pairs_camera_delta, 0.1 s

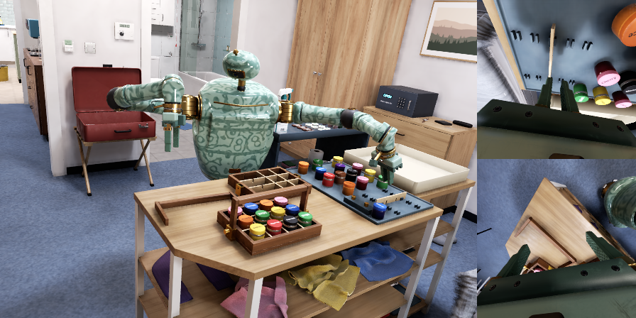R -239 -46 1306, -4 99 16, 6 -16 99, 110. L 590 82 1433, 26 82 51, -44 -37 82, 17. Base. Camera 617, 10 -93 -35

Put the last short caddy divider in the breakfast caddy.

R: position x=+0 y=+0 z=+0 | L: position x=+26 y=+15 z=+3 rotation rx=+1.1 ry=-3.7 rz=-4.0 | base forward=+0 left=+0 turn_left=+0.0
